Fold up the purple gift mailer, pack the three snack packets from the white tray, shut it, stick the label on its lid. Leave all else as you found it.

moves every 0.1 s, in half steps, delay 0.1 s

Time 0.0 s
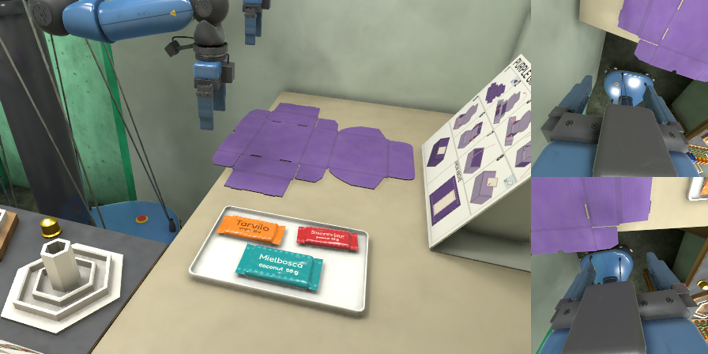C533 R475592452500600500485500401094e396541464 L494573551500600500485500401094e420538567

hold
B502499499
B506498497
B513496494
B519494492
B524492490
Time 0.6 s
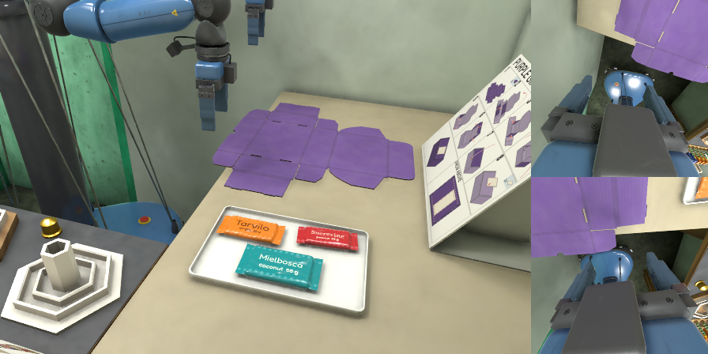C533 R478592448500600500483500401094e400541461 L499572546500600500483500401094e425538564

B527490487
B530489486
B532489485
B533489485
B531489486
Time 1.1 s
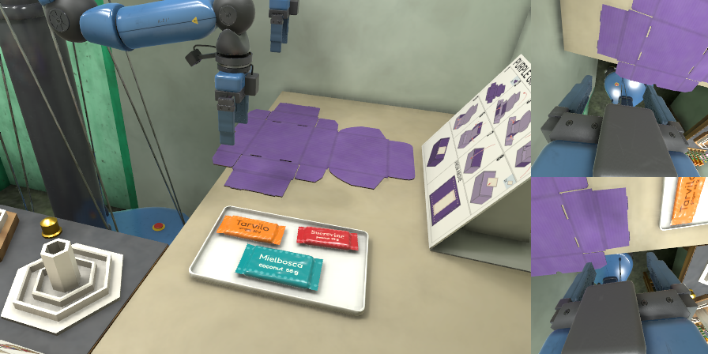C533 R490592432500600500478500403094e412541450 L516573530500600500478500402094e443538551

B529490487
B526492488
B522493490
B516494492
B510496495
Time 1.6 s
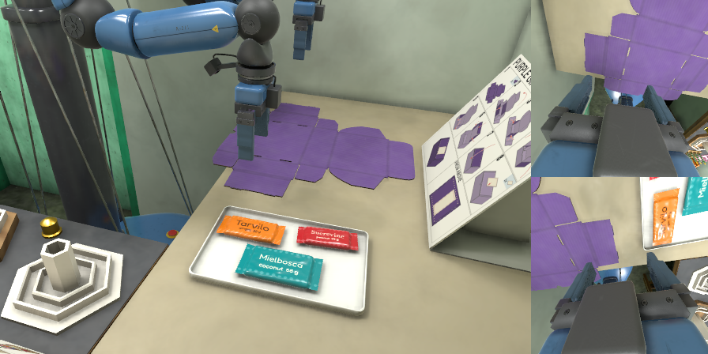C533 R498593421500600500474500403094e421541442 L528573517500600500474500403094e455538543

hold
hold
hold
hold
hold
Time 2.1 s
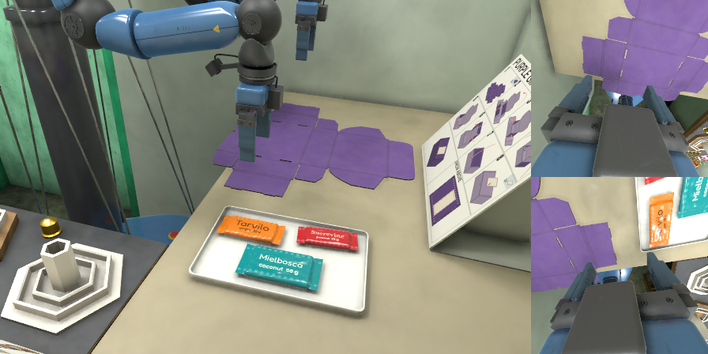C533 R499592420500600500473500404094e422541441 L529572516500600500474500404094e458538541

hold
hold
hold
hold
hold
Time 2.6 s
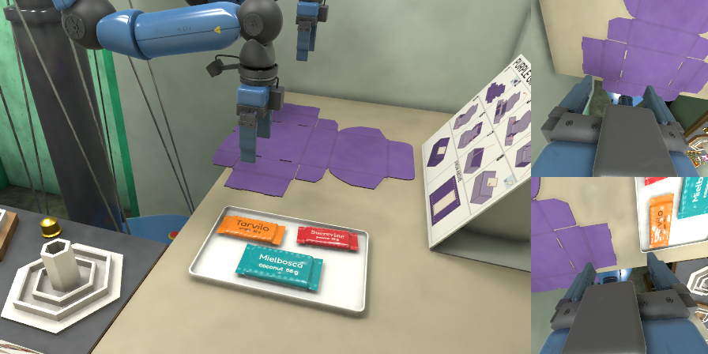C533 R499592419500600500473500404094e422541441 L529573516500600500474500404094e458538541

R500510500e500510500 L500510500e500510500
R500526500e500526500 L500526500e500526500
R500536500e500538500 L500536500e500538500
R500534500e500538500 L500534500e500538500
R500524500e500526500 L500524500e500526500
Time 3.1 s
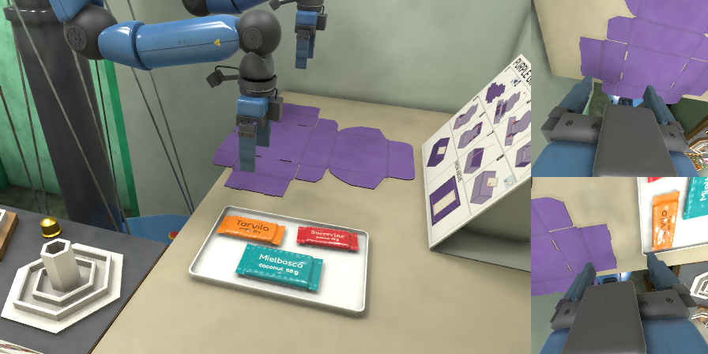C533 R499599419500600500473500404094e422548441 L529580516500600500474500404094e457545541

hold
hold
R528516516499500498460 L523538513499500498460
R561536532499500496460 L549578526499500496460
R574542539499500496460 L559590531499500496460
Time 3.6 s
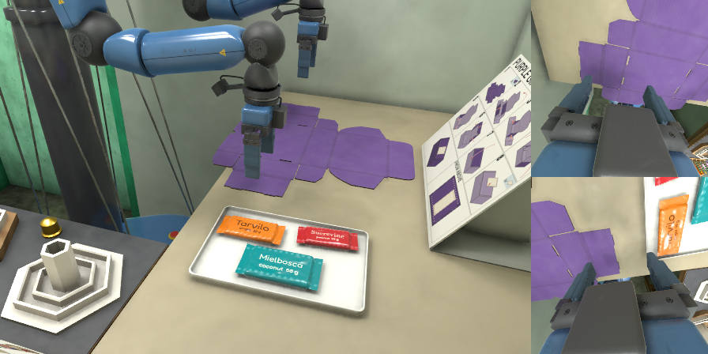C533 R503603422501600500473500404094e424549441 L533587518501600500474500403094e458546541

R573540537499500496500 L561592530499502496500
R568538534501500496460 L558588529499502496460
R559534533501500496460 L553582527500500494460
R549526528498502494460 L544568524500500494460
R539520521499500496463 L533552518499500496460
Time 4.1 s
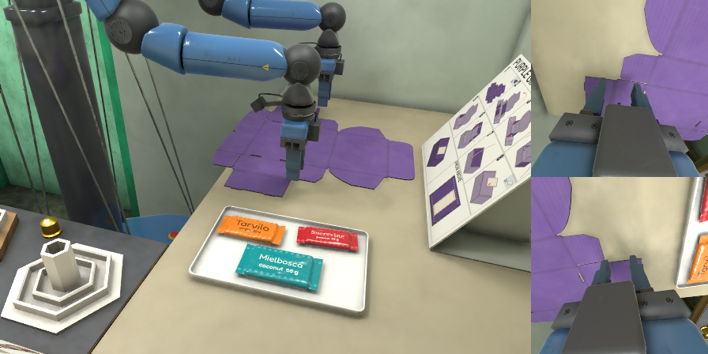C533 R523615432504600498473500404023e442541442 L549613526503600499473500404033e470542542

R521510512501500497500 L520528510499500496467
R508502504
hold
hold
hold
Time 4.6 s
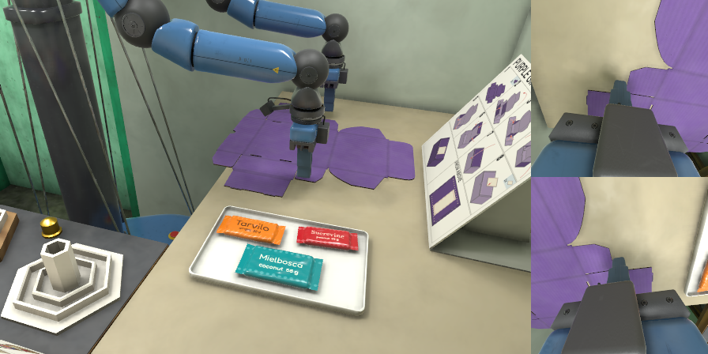C533 R526616434505600499473500404000e445540442 L552616527505600498473500404000e472540542

hold
R501516502 L499516498
R501530502 L499530496
R501524502 L499524496
R501512502 L501510497
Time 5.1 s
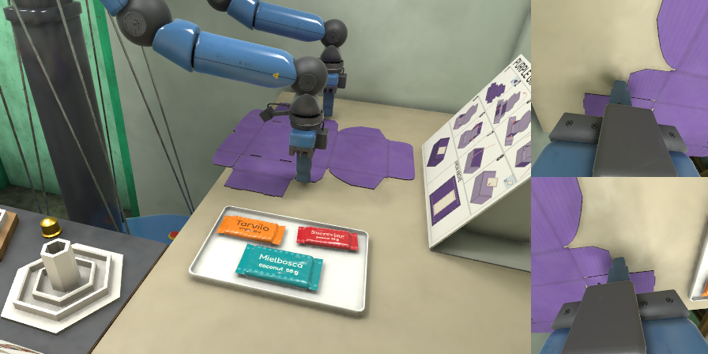C533 R526621434505600499473500404000e447539442 L552621527505600498473500404000e473540542

R499506503 L500506500
R497504499 L497506499
R496502489 L496502487
R494500477 L494500475
R491500472 L491500472
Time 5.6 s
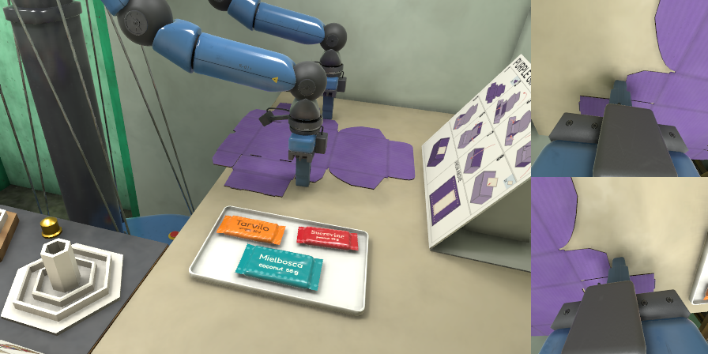C533 R525622432505600499473500404000e447539442 L551622525505600498473500404000e474539541

R491500472 L491500472
R491500473 L492498471
R492500475 L494498475
R495500485 L495498485
hold
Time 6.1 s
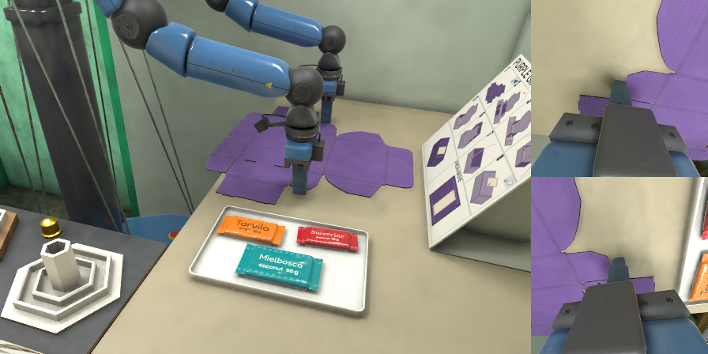C533 R523622425505600499473501404000e445540439 L549622517505600498473500404000e473539539

hold
hold
R495500504500502500500 L502502506500502500500
R490502508500504500500 L503504508500504500500
R491502511 L501502497500504500500
R497502511 L496500489
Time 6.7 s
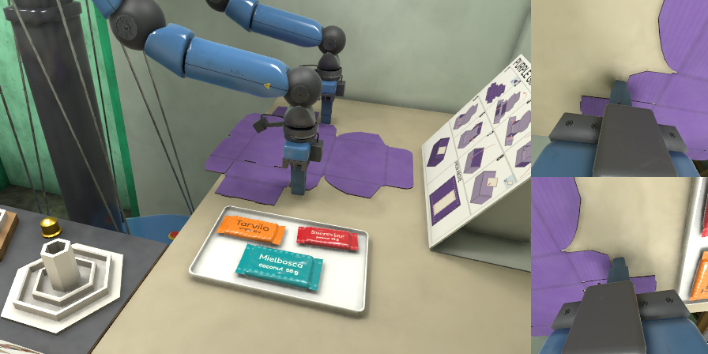C533 R522622426505600499471500404000e444540439 L549622518505600498472500404000e473539539

R503502508 L496488487
L497472491498500501500
L494454477489500504500
L489442459479500507500
L483450442479500507500
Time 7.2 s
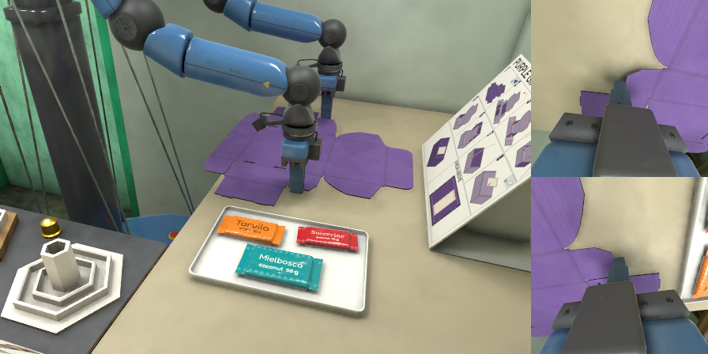C533 R522622427505600498471500404000e443540440 L548614514504600493471494404000e470541539

R501502504 L479468431485500505500
L477490425491500503500
L478504427
L481522435
L484538444
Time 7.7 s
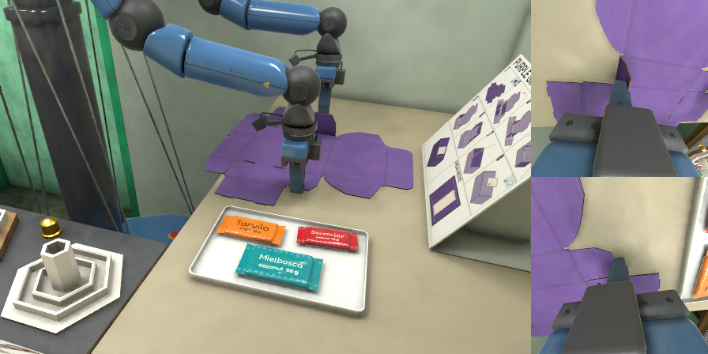C533 R522622427505600499471500404000e443541440 L542610495500599484471485405000e469541533

L488548458
L491550473
L496534487
L499516496
R502502506 L500510500
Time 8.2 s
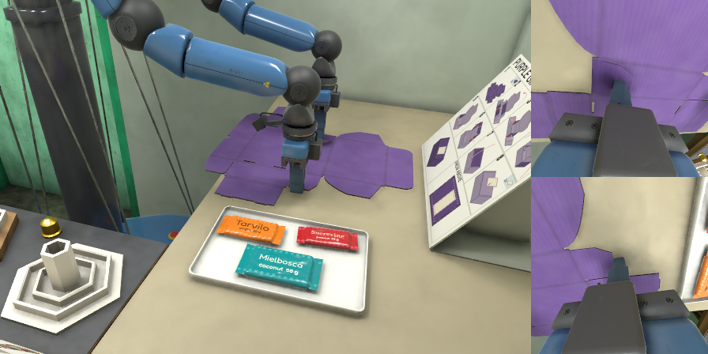C533 R522622427505600499471500404000e443541440 L540620487500599484471484405000e471538530

R503500509500500500500 L500510500
R504488511
R505472515504500499500
R509454528513500496500
R514442544523500494500
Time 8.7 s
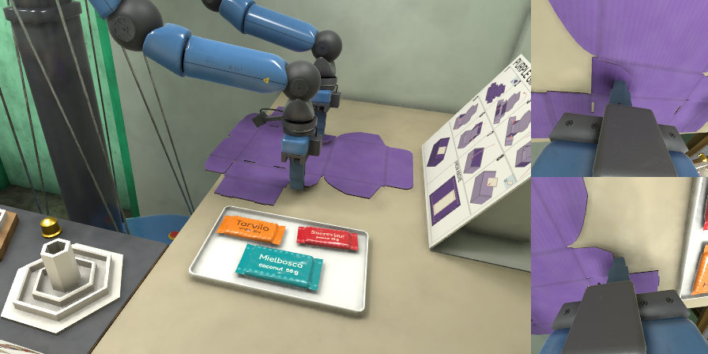C533 R522619428505600498471500404000e442541441 L540620487500599484471485405000e472538530

R519450557522498495500
R523468568515498495500
R524490574509500497500
R524506572
R521524565
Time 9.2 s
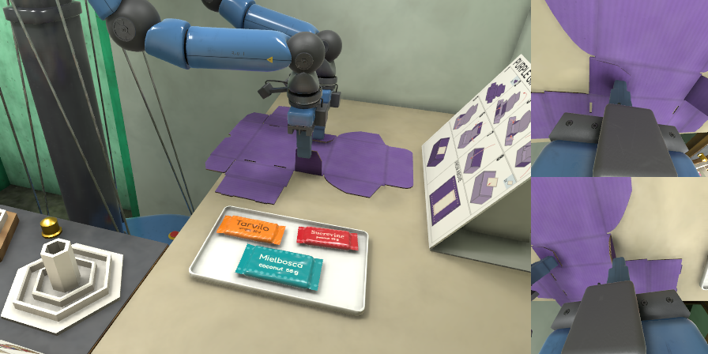C533 R527608444510599513471515405000e442542443 L540620487500599483471484405000e472538530

R519538557
R513548540 L498502501
R511550526 L498492501
R504532513 L501486502
R496502501 L499480509
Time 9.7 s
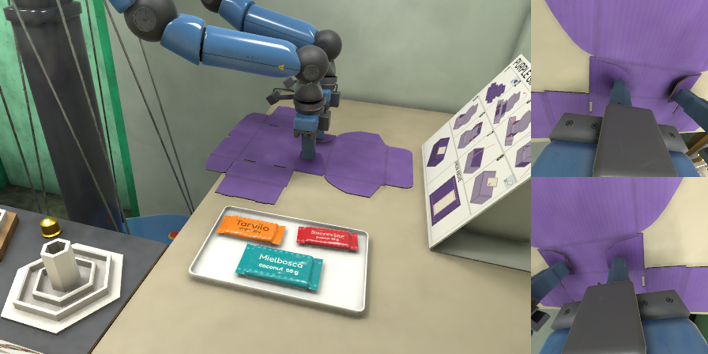C533 R531619457510599513471515406000e449538448 L540619487500599483471484405000e471539530

R473470483498500501500 L484466535504500499500
R452444470494500502500 L469454559506500498500
R429448464492500503500 L454462572506500498500
R410466462492500503500 L444478580508500497500
R403492467492500503500 L438498580508500497500
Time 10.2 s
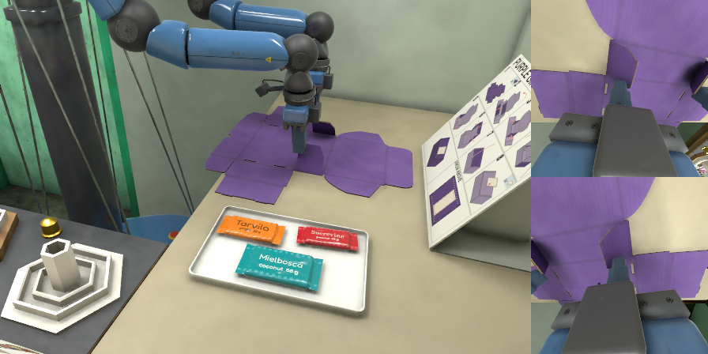C533 R522611452509599510471512405000e437544447 L534610498502599486471487405000e460545537

R400510472492500503500 L434514574508500499500
R401520474493500504500 L433522573508500499500
R401524476493500504500 L433524573508500497500
R400526478492500503500 L433526571508500497500
R403524480494500502500 L434524568508500499500
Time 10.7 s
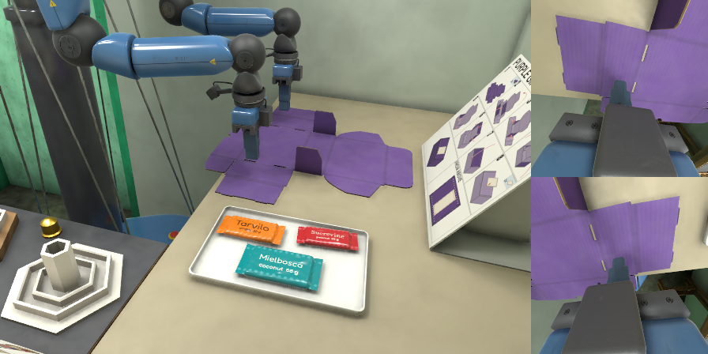C533 R494613444507600503471505405000e411551446 L516613519504600493471495404000e438552548

R416520481494500502500 L442520559506500500500
R434518484494500502500 L454516547504500499500
R461512490 L473510528504500499500
hold
hold
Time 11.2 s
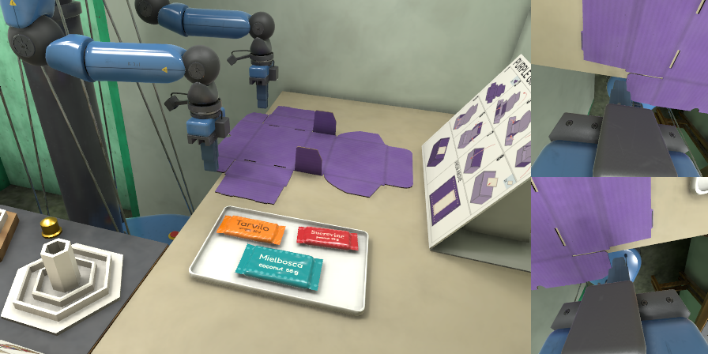C533 R474618440506600499471500404000e391552448 L502618533505600498471500404000e422552552

hold
hold
hold
R499508504 L499510503
R501518508 L501520502
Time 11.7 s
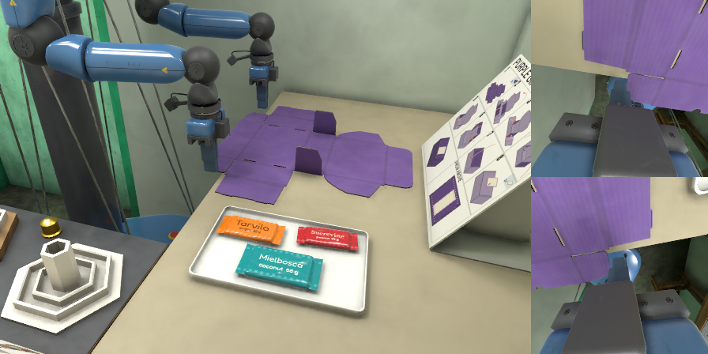C533 R474618440505600499471500404000e392552447 L502618533505600499471500404000e422552552

R502520506 L501520502
R501516504 L499514498
R502508506 L497508491
R503502508 L495500485
R502500506 L496486487
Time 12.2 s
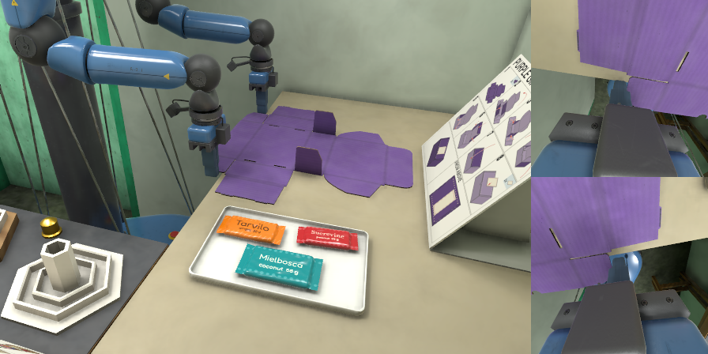C533 R474622442505600499471500404000e392552447 L502622533505600499471500404000e423552552

L497472491498500501500
L492454477487500504500
L487442462477500508500
L482450445479502507500
L479466431485502505500
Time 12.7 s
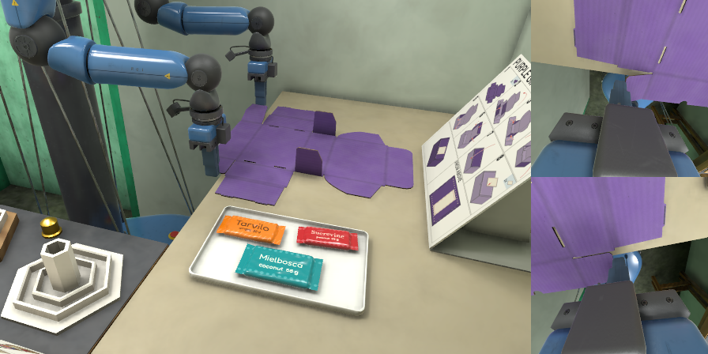C533 R474623442505600498471499404000e393552447 L501613527503600491471492405000e422552552

L478488427491500503500
L479504429
L481524435
L483538442
L488548458
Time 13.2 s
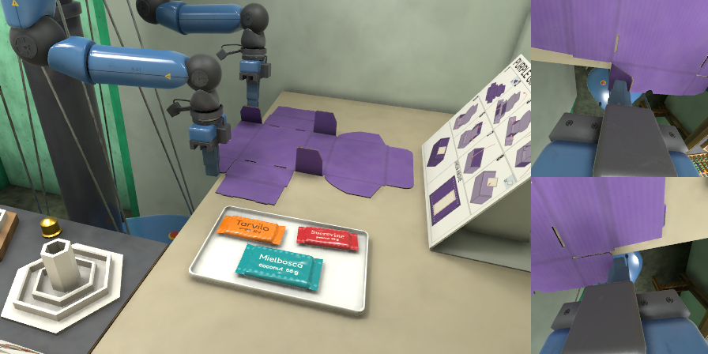C533 R475623442505600498471500404000e393552447 L494612507500599484471485405000e424552553

L491550473
L496534487
L499516496
R502500506
R503498509
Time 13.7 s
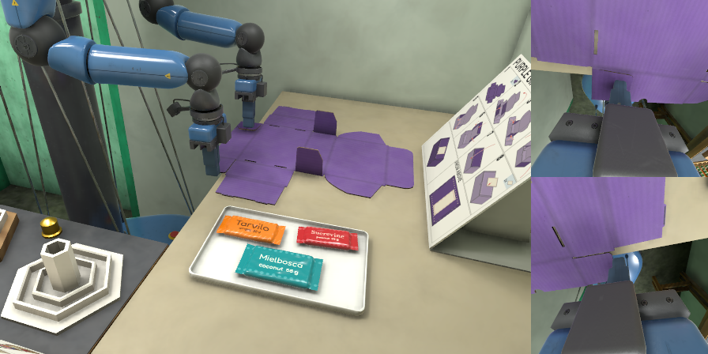C533 R475622442505600498471500404000e393552447 L493620502500599484471485405000e425552553

R503486509
R504470513504500501500
R509454528514500498500
R514444544523498492500
R520450561523498492500
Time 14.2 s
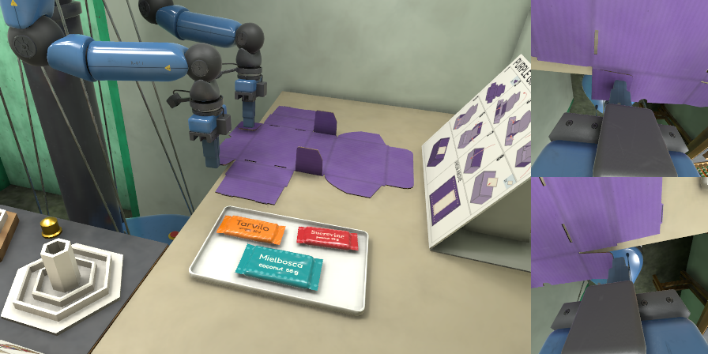C533 R475616444506600501470502405000e392552447 L493620502501599484471485405000e425552553

R524468572518500496500
R527492575510500499500
R526506572
R521524565
R517538558 L499506498
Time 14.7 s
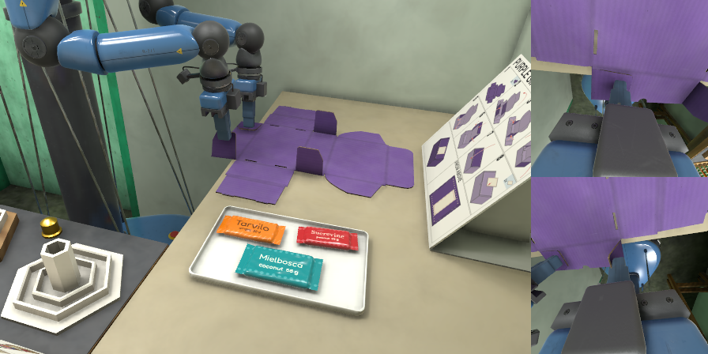C533 R481609463509599512471515405000e396552446 L493620502501599484471485405000e425552553

R512548542 L499498498
R509548527 L499490498
R504530511502500499500 L501484502
R501502497 L506478506
R511466471498500501500 L530464522502500499500
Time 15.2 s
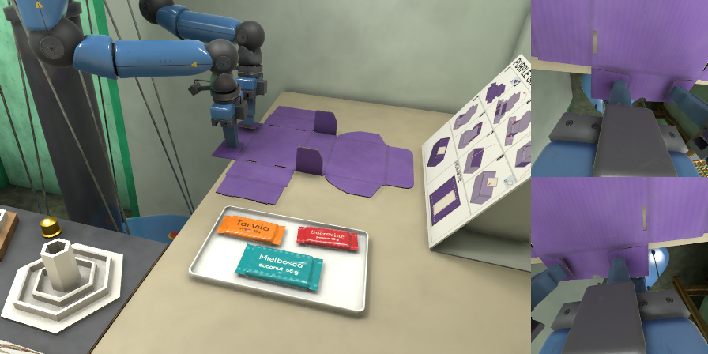C533 R484620473509599513471515406000e401552447 L493618502500599484471484406000e425552553

R524440446494500502500 L560452535506500498500
R540446424494500502500 L580462543508500497500
R546468411492500503500 L587478551508500497500
R533488403492500503500 L578494565508500499500
R516500396492500503500 L566502577508500497500
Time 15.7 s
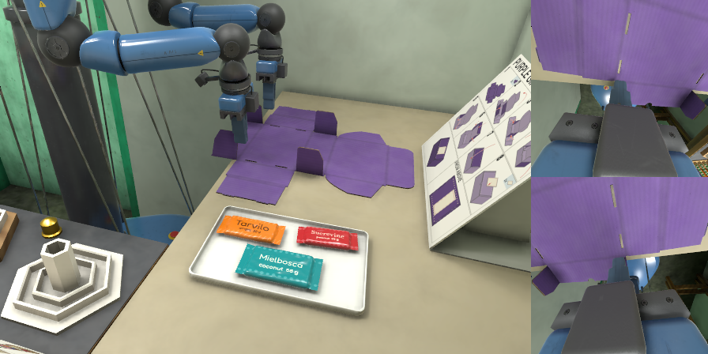C533 R492609454508599509471510405000e408552447 L511609514502599488471489405000e437552548

R503504394492500501500 L557504584508500497500
R498506393490500501500 L554508587509500497500
R496516394491500503500 L552518586509500497500
R498526399492500503500 L550528580508500497500
R494536420492500503500 L539536567508500497500
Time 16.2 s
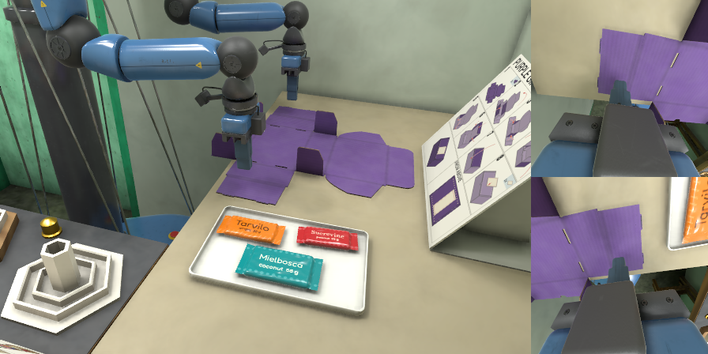C533 R493612425506600502471504404000e413551443 L527612537504600495471496404000e447550549

R493538441 L525538549
R494524468496500499500 L511522526504500499500
R497506491
L498500501
hold
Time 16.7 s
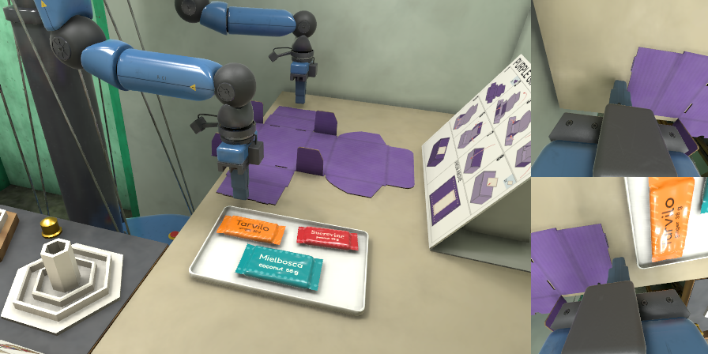C533 R492618414505600499471500404000e414551442 L532618546504600498471500404000e450549550

R500502500
R504510499 L503510497
R504518501 L503518495
R504518501 L501518496
R503514501 L499514496
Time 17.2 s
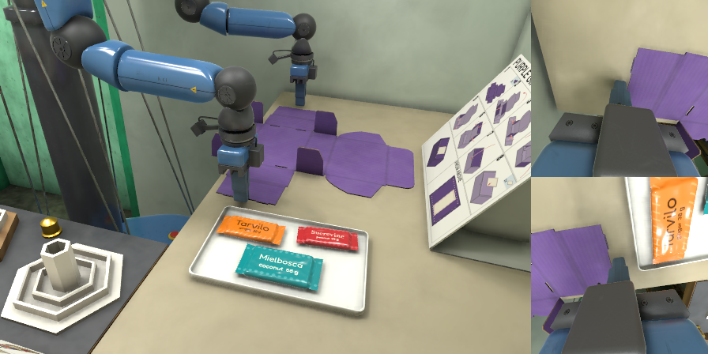C533 R492620415505600499471500404000e415551442 L532620545505600498471500404000e451549550

R503508508 L497508492
R502500514 L496500487
R502488514 L496488487
R503474508502500499500 L497474492498500501500
R506464511509500497500 L496464489490500501500
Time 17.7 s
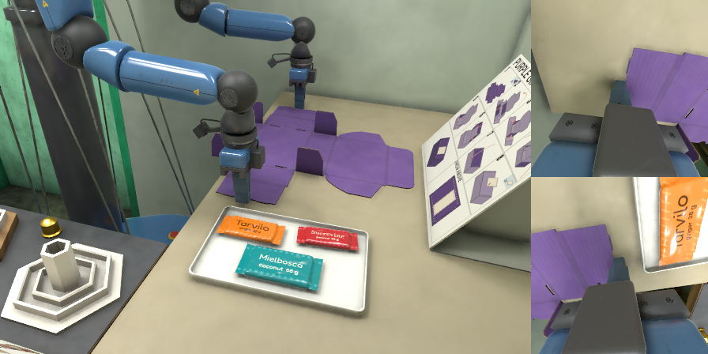C533 R493621416505600498471500404000e415551442 L532621543505600499471501404000e450549549

R506460519515500495500 L494462481484500503500
R507462527522500495500 L491464473479500507500
R509466533523500494500 L489466468477500508500
R510472537522500495500 L487472462477500508500
R509480533521500493500 L489480466479500507500
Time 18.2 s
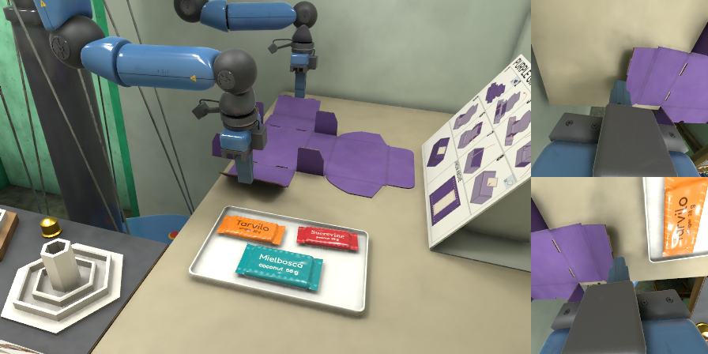C533 R495610422510599513471515406000e414551441 L530610538501599484471485405000e450549550

R498492501525500492500 L499492498475500508500
R489502466528500491500 L508502531473500507500
R494510470526504483500 L511512526474496498500
R504518492518506479500 L508520506478494490500
R503514503510504484500 L502514499487496492500
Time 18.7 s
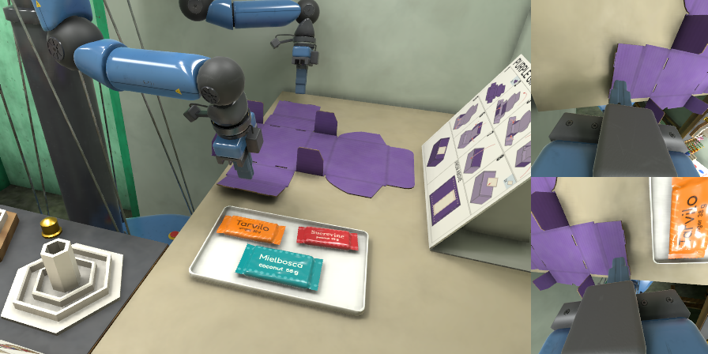C533 R495609419519593533473537411000e413551439 L531609539498593464473465410000e453549553

hold
hold
hold
hold
hold
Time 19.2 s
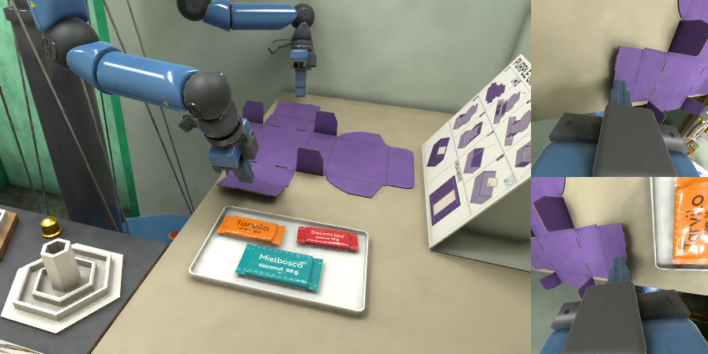C533 R495611420526590536474543413000e411551440 L531611539502591459473461412000e451549554

R500498500500500500540 L499498498500500500540
R500498500500500500540 L500498500500500500540
R500500500500500500540 L500500500500500500540
R500500500500500500540 L500500500500500500540
R499500498500500500529 L500500500500500500540
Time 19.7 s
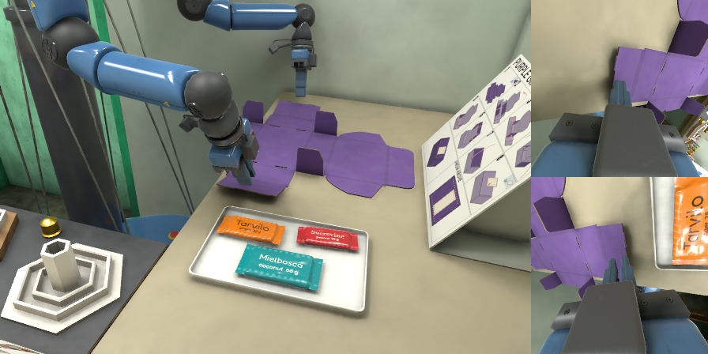C533 R495611420526590536474542413017e412551440 L532611539502591459473461412000e452549554

L498500501500500500534
hold
L500498500
hold
hold
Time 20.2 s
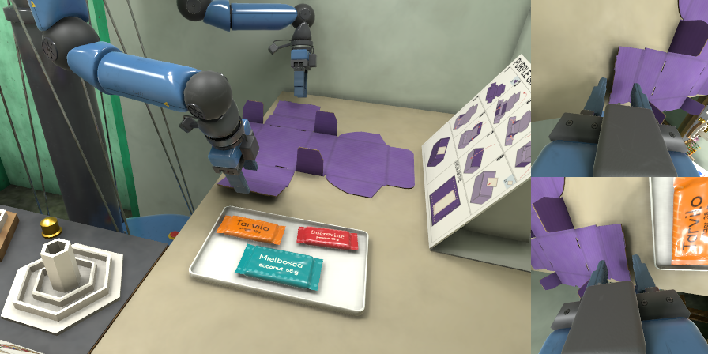C533 R495611420526590536474543413046e412551439 L531611539502591459473461412046e451549554

R502514506 L498514494
R504538513 L495538485
R507540521 L492540477
R509516527 L492518471
R507494527 L492494471
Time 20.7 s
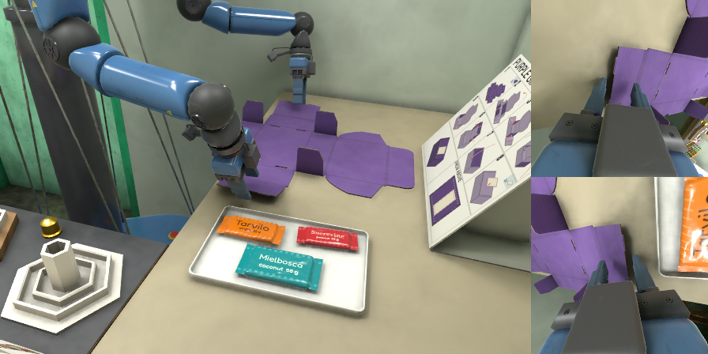C533 R496617423526590536474543413046e412551440 L530617535502591459473461412046e451549553

R506480523 L492480475
R505472522 L491472480498500501500
R504470520 L494470481494500502500
R503478516 L495476485492500503500
R503490508
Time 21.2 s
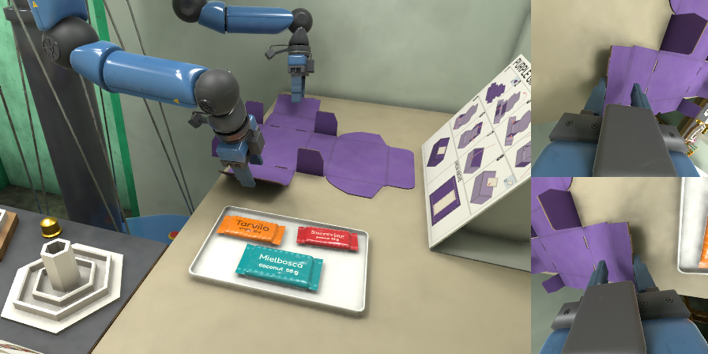C533 R498612429526590536474542413047e411551441 L529612530502590457474459413046e449550552

hold
hold
R500500500500500500460 L500500500500500500460
hold
hold
hold
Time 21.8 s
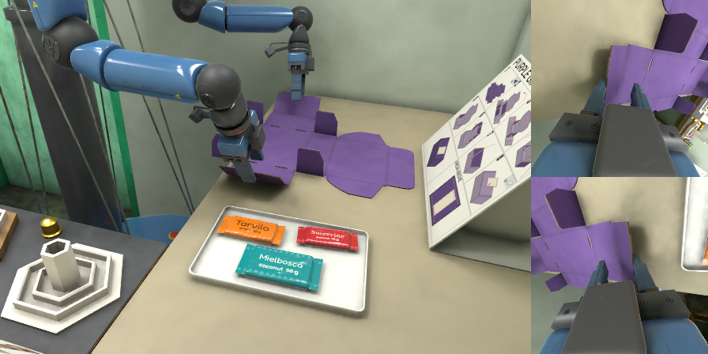C533 R498611429526590536474542413047e411551442 L528611529501590456474458413043e448550552

hold
L499500498
hold
hold
R502498506492500503500 L499500496508500497500
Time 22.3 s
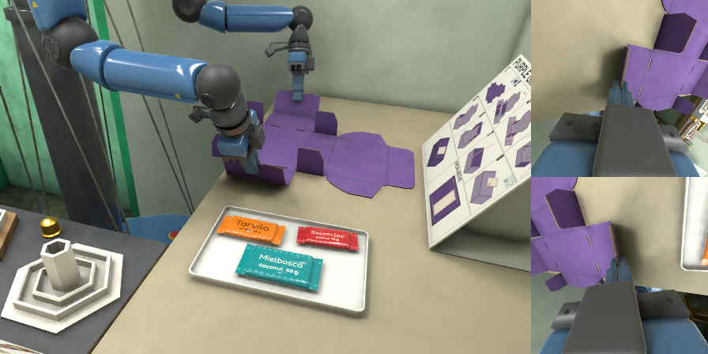C533 R498610429526590536474542413004e411551442 L528610529501590456474457413003e449550552

R504496511477500508497 L497496491523500492500
R504494513468500511500 L496492487532500489500
R503492516465500509500 L497490484536500488500
R504486518463500510500 L496488482536500488500
R504480518464500512500 L496480480534500489500
